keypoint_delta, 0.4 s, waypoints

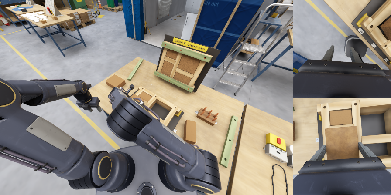R -99 624 431, 29 87 39, 80 0 -60, 104. L -339 582 336, 1 100 0, 100 -1 0, 51. Base. Head 0 53. Camera 773, 0 80 61, 100 0 0

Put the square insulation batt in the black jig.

R502507500507500494491500506 L500500500 B500500500
